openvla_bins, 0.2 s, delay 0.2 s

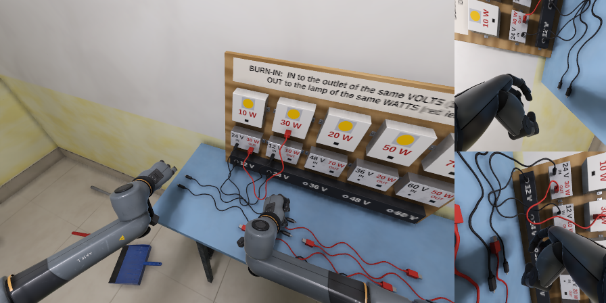R 193 210 687, 66 40 63, -2 -83 55, 12, tips 18 27 107, 26 66 109, 6 44 75, -13 40 67. L -239 89 716, -39 12 91, -66 65 -37, 12, tips 17 -26 108, 26 -66 109, 6 -43 75, -13 -40 67. Base. Camera 726, 0 -70 -72

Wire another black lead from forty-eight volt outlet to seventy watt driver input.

135 134 137 128 148 146 32 128 128 128 128 128 128 128 128 128 128 128 128 140 127 154 129 114 116 32 128 128 128 128 128 128 128 128 128 128 128 128 128 128 128
